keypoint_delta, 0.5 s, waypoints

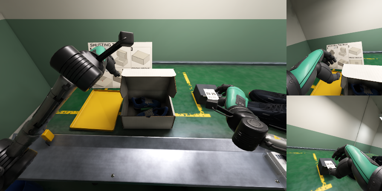R 297 324 358, -2 68 73, 55 -60 58, 35, tips 15 22 124, 21 72 125, 4 72 125, -13 73 122, -28 74 109. L -104 206 381, 25 78 57, 48 41 -77, 39, tips 15 -20 124, 21 -74 125, 4 -74 125, -13 -75 122, -28 -76 109. Base. Head 2 35. Camera 513, 0 66 75, 100 0 0

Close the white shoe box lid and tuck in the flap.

R547536540551511489523492502t500500500i500500500m500500500r500500500l500500500 L588470541453530459484511498t500507500i500493500m500494500r500493500l500494500
